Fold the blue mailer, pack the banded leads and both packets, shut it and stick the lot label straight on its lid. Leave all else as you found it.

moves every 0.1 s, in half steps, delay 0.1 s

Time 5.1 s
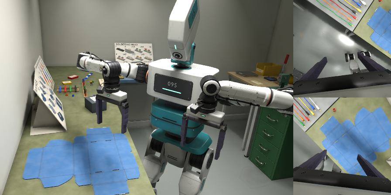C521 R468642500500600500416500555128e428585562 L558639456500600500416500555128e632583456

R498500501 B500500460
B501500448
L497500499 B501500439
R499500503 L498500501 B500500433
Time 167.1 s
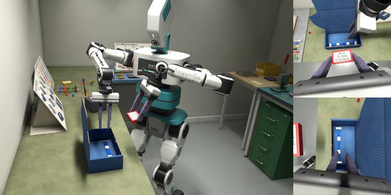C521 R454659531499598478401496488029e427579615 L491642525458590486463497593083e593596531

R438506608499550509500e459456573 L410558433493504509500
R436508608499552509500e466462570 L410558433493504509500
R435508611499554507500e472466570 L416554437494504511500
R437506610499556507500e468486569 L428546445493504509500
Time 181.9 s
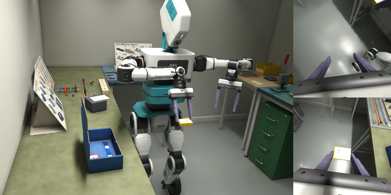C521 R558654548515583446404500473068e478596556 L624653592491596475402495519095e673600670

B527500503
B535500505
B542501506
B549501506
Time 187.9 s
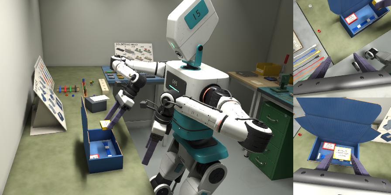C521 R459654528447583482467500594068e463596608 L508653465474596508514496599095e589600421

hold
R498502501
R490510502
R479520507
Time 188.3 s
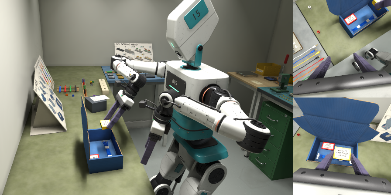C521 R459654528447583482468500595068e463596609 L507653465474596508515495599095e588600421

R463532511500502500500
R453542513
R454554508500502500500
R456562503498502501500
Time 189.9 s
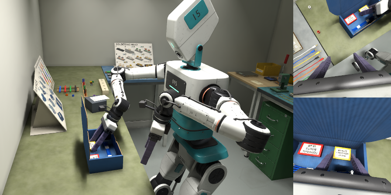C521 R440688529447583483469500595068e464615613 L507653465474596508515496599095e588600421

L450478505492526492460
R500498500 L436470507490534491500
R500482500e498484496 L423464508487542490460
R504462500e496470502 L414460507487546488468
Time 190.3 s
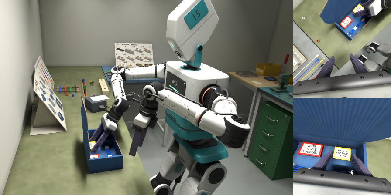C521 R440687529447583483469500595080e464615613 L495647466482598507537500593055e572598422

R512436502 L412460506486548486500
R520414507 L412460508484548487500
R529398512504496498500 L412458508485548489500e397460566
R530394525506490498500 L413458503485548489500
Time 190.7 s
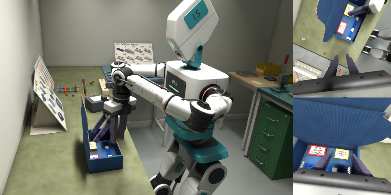C521 R444671530447583482469500595080e463607614 L476638468495600501569503573031e546591432

R513408549512476493500 L410460502485548489500
R494426570520462490500 L410462507485548489500
R480442582523454488500 L415472515485542491500
R473454582523452488500 L429484521489532494500
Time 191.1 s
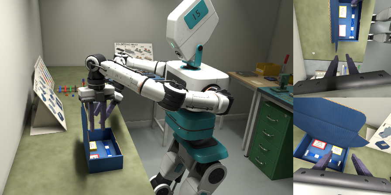C521 R445652542455587481448492585080e465596627 L456630470504600492590500543031e525583452

R470460569523450488500e524474559 L455498521493518499500
R469462550525450488500e514476529 L479510517
R471464523526450489500 L492510508
R469468504526450489500 L496504502
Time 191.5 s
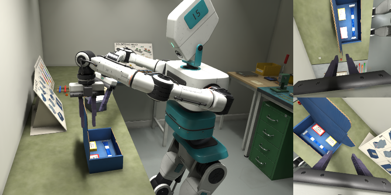C521 R439643556471594483420486558080e470591641 L448630475505599487595499532031e516582468

R469470493526450489500
R470470491524450490500
R469470489524450490500
R468470490524452490500
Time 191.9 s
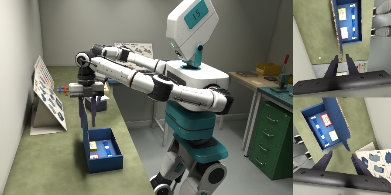C521 R432636554485599493403487521080e467587630 L448630475504599487595500532031e516582468

R468470490524452490500
R468470490524452490500
R472476484522454491500
R479486474519462494500 L500500500500502500500
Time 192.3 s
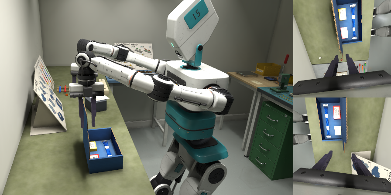C521 R425629552495600507402496482080e466582612 L448630475504599487595500532031e516582468

R490502471512478497500
R500512474504492500500 L500500500500500500500
R503510486
R500504496
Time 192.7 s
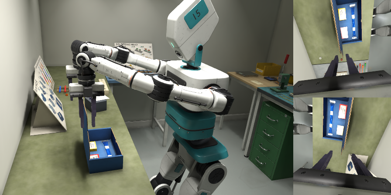C521 R424630546496599514405501468080e467581598 L448630475504599487595500532031e516582468

hold
hold
R498516501500500500460 L501516497
R497534503500500500460e496508512 L500534494
R496548506500500500460 L499548492
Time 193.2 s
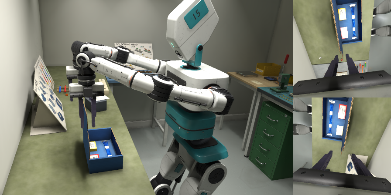C521 R424631546496599513405500468080e467582598 L448631475504599487595500532031e516583467

R496552506 L501554493
R498548505500500500460 L501548493
R498538505500500500479 L502540495e503516486
R500522504 L503522497e501502493
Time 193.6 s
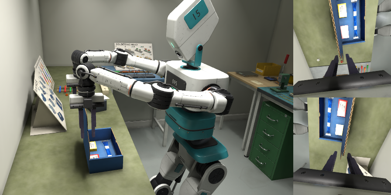C521 R423642547496599514405500468040e465587601 L448642473504599487595500532031e517588463

L502506499e501498497
hold
hold
hold
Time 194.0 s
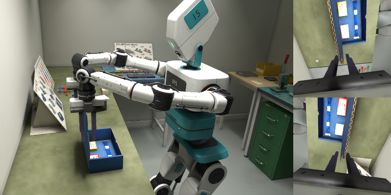C521 R423645548496599514405500468032e465588602 L448645473504599487595500532031e517589462

hold
R500500500500500500468 L500500500500500500468
hold
R500498500
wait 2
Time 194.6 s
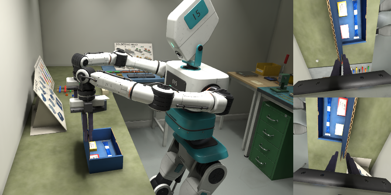C521 R423645548496599514405500468032e465588602 L448645473504599487595500532003e517589462

hold
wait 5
R500502500
R500502500500504500500 L500500500500494500500
R503502501500514500500 L503500501500486500500
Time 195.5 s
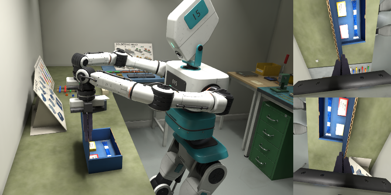C521 R423645548496599514405500468002e465588602 L448645473505599487595500532002e517589462

R507502501500526500500 L505500502500476500500
R510502503498534501500 L509500505500466500500
R512502502498542501500 L511500506500458500500
R513502501500548500500 L512500508500452500500
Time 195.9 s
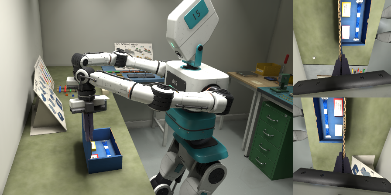C521 R424645548498599514401500485002e465588602 L450645474507599488588500548002e517589463

R514502498500550500500 L513500510500448500500
R516502498500552500500e501498502 L512500513500448500500
R516502496500554500500e503494501 L510500513500446500500
R515502494499556498500 L508500514502444499500
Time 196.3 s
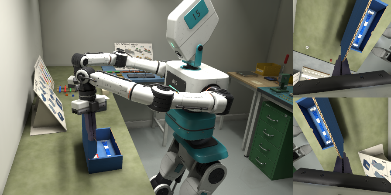C521 R428645548503599514403499522002e465588602 L452645476510599491564500577002e517590462

R514502492499556498500 L506500515502446499500e499498503
R514502492500554500500 L505500517500446500500e500496500
R513502490500554500500 L505500517500446500500e503502497
R513502490500552500500 L502500516502448499500e500502500
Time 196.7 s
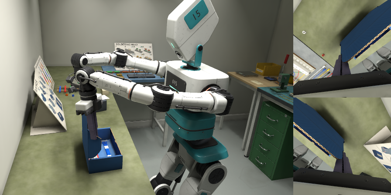C521 R431645546508599511420500560002e465588602 L454645479513599496527501596002e517590462

R511502489500550500500 L501500517502452499500
R511502489498546501500 L502500516501454502500
R511502491497542503500 L504502516500456504500
R511504491496540506500 L504502516500460506500
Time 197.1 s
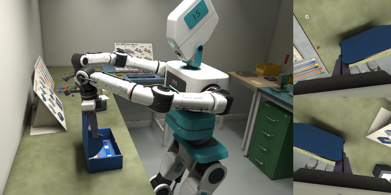C521 R433645544511599507448500586002e465589603 L455645482513599501489501599002e517590461

R515506494493534509500 L508504514500466511500
R519508499492528516500 L512506514497472519500
R525512503488518524500 L521512513493482525500e544498443
R531518507487508531500 L529516514491492532500
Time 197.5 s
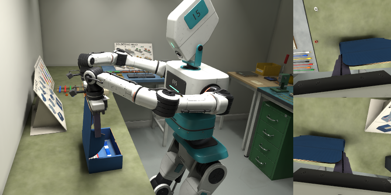C521 R437646543504600501473500596002e464589611 L457646485503600501463500593002e522591453

R534522510487502538500 L533522512489498537500
R535526512486500540500e511498563 L535526512488500539500
R533528512486498540500 L535530512486502538500
R531532513487498538500 L532532510485504537500
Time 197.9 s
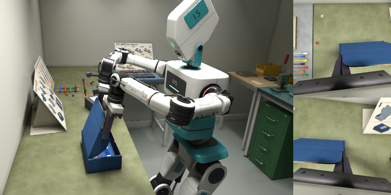C521 R444650545475596491475503597002e466589626 L463650487474596492460496592002e534592440

R526530511490498534500 L527532508487502531500
R521528509491498530500 L522530506490500528500
R515524505491500525500 L518526506493500525500
R510516503492500518500 L510518504494500518500
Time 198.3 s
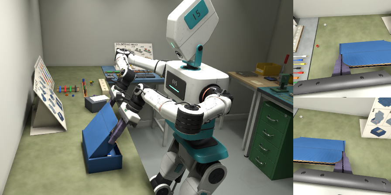C521 R450657547449584482473504596002e467592633 L469656489449584483463496593002e540596435

R505510502496500510500 L505512502497500510500e499504503
hold
hold
hold
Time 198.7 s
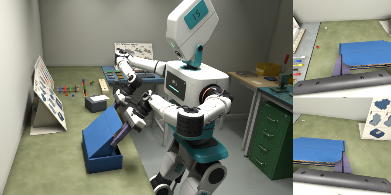C521 R451659548442578479472505596002e467595632 L471659490441578481463495593002e541598434

hold
R500500500500500500540
R500500500500500500540
R502500499499500498540
R502500499499500498540
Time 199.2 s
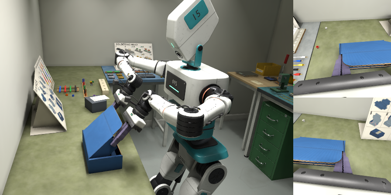C521 R451659548442579479472505596012e467595632 L471659490441578481463495593002e541598434

R500500500500502500540
R498500501500502500540
R499500498500500500540
R500500500500500500540
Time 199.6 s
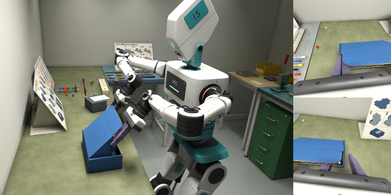C521 R451659548442579480473505596065e466595632 L471659490441578481463495593002e541598434

R500500500500500500527
hold
hold
hold
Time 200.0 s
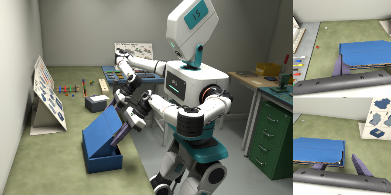C521 R451659548442579479473505596092e466595632 L471659490441578481463495593002e541598434

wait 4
R501498502
R510488509501500497500
R521474515502496495500e509476516
R527464517509484490500
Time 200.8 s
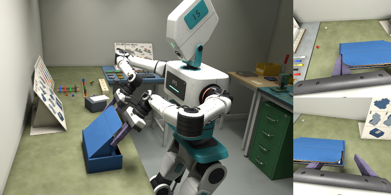C521 R452658549443579480473505596102e467594633 L471659490441578481463495593002e541598434

R525460518516472487500
R515470509520462490500
R501484497520456492500
R495492493523452493500
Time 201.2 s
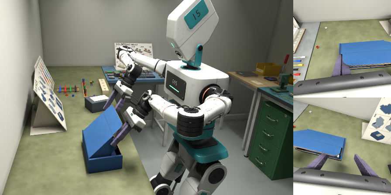C521 R457650552453586478454498589102e470588640 L471659490441578481463495593002e541598434

R493492494523452493500
R494492496521452493500
R496492495521452493500
R496490495523452493500e496484480
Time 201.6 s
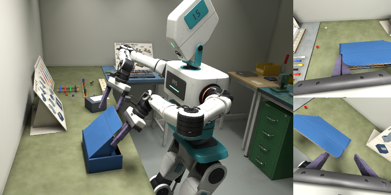C521 R456648551467592478425489566102e471587640 L471659490441578481463495593002e541598434

R496490495523452493500
R496492495520452492500
R499492492518452491500
R505496485512450487500
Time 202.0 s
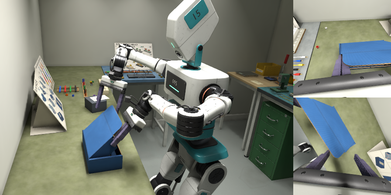C521 R455646550480597484406486532102e469585636 L471659490441578481463495593002e541598434

R509500481508450482500
R511500478505452481500
R513500473505452481500
R518502460504456479500
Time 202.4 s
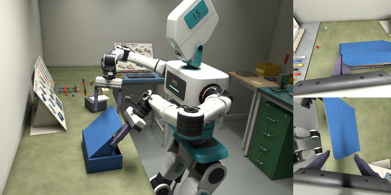C521 R457646546499599487400498494102e467586629 L471659490441578481463495593002e541598434

R524504447502462480500e489506431
R530506431502476484500e493502421
R534510425504490488500e498502416
R530514442 L500502500
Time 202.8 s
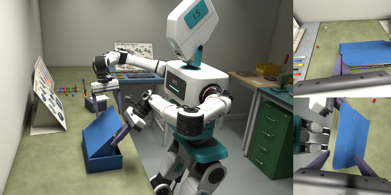C521 R462646534517598491407514467102e464588614 L471659490441578481463495593002e541598434

R524516464501500497500
R514510486
hold
hold
